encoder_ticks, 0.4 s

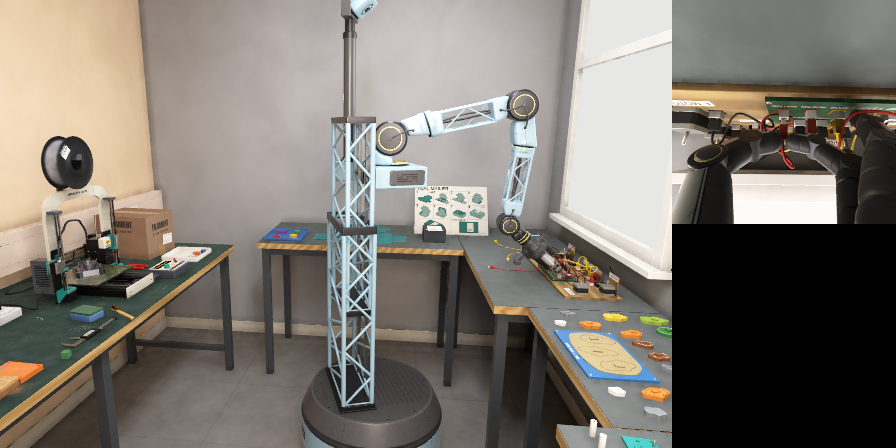R joints 17 71 2 115 2 -56 -90, 724 -193 60, 73 -23 -65, 33 94 2, 3, tips 0 -15 159, 30 94 176, 0 12 161, -30 94 176. Torso joints 738. Base. Camera -506 -1774 635, 19 96 -21, 98 -19 0
2245,2854,2070,3359,2076,1413,1022,3,0,-15,159,30,94,176,0,12,161,-30,94,176,738,0,0,2048

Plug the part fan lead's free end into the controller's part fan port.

2244,2859,2068,3353,2077,1420,1023,0,0,-5,153,30,94,176,0,-5,151,-30,94,176,738,0,0,2048
